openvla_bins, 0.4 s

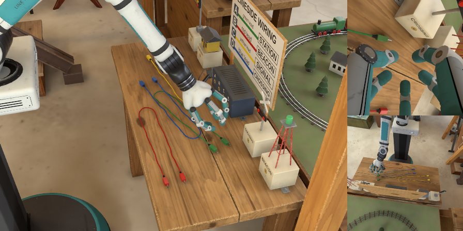R 136 16 1329, 59 73 35, -5 46 -88, 43, tips 0 -30 147, 29 -9 147, 18 24 147, -17 24 147, -29 -9 147. Base. Camera 997, 0 -76 -65

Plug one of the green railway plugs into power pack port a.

135 137 136 156 205 168 71 128 128 128 128 128 128 128 128 128 128 128 128 128 128 128 128 128 128
